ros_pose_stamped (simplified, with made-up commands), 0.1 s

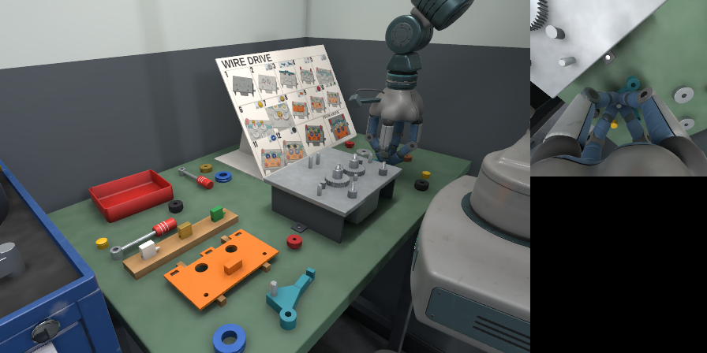R 305 -206 57, 0 0 -100, -1 -100 0, 3, tips 0 -11 156, 11 0 157, 0 11 157, -11 0 157. Base. Camera 133 524 364, 52 -72 -45, -82 -58 -1
pose: {position: {x: 0.3049, y: -0.2065, z: 0.0570}, orientation: {x: -1.000, y: 0.007, z: 0.001, w: 0.000}}
gripper: {position: 0.0029}
thumb: {thumb_x: 0.0000, thumb_y: -0.0106, thumb_z: 0.1564}
index: {index_x: 0.0110, index_y: 0.0000, index_z: 0.1570}
middle: {middle_x: 0.0000, middle_y: 0.0113, middle_z: 0.1572}
ring: {ring_x: -0.0110, ring_y: 0.0000, ring_z: 0.1570}
base: {forward: 0.0000, left: 0.0000, turn_left: 0.000}

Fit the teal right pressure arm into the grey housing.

pose: {position: {x: 0.3121, y: -0.1920, z: 0.0920}, orientation: {x: -1.000, y: -0.007, z: 0.001, w: 0.000}}
gripper: {position: 0.0000}
thumb: {thumb_x: 0.0000, thumb_y: 0.0160, thumb_z: 0.1376}
index: {index_x: -0.0280, index_y: 0.0000, index_z: 0.1245}
middle: {middle_x: 0.0000, middle_y: -0.0272, middle_z: 0.1246}
ring: {ring_x: 0.0281, ring_y: 0.0000, ring_z: 0.1246}
